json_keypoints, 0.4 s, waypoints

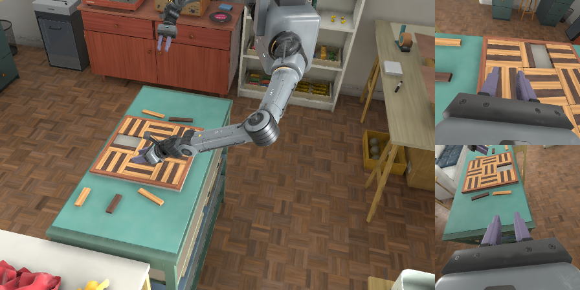R 499 -368 217, 30 76 -57, 93 -36 0, 29. L 634 298 95, 70 -42 -57, -51 -86 0, 38. Base. Camera 533 1510 1234, -13 -73 -67, -99 15 4
{"right": {"points": [463.2, -459.6, 285.2, 476.1, -359.0, 216.5, 522.0, -376.9, 216.7]}, "left": {"points": [550.0, 348.6, 164.1, 619.4, 273.0, 95.4, 649.5, 323.0, 95.5]}, "base": [0.0, 0.0, 0.000]}

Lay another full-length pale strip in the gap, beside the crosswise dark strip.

{"right": {"points": [463.5, -459.7, 285.7, 476.4, -359.1, 216.9, 522.4, -377.0, 217.1]}, "left": {"points": [504.7, 509.4, 141.5, 561.6, 421.4, 76.1, 599.8, 465.4, 76.1]}, "base": [0.2, -0.1, 0.000]}
